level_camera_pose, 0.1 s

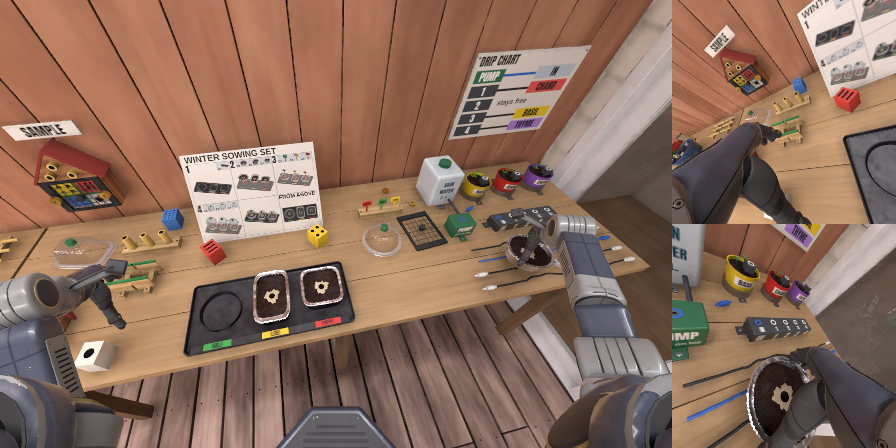R 583 645 464, 0 100 0, 64 0 77, 96, tips 15 -21 118, 21 112 121, 4 112 123, -12 111 119, -28 104 103. L -480 535 250, 0 100 0, 57 0 -82, 96, tips 15 20 119, 21 -112 121, 4 -114 121, -13 -115 117, -29 -112 97. Base. Head 0 49. Camera 1548, 0 75 66, 100 0 0
R646661366500600500564500577096t500500500i500500500m500500500r500500500l500500500 L380634312500600500557500418096t500500500i500500500m500500500r500500500l500500500 B500500500 E500500

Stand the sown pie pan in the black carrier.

R646660366t498507502i500494502m500495501r500494502 Li501496497l500499500
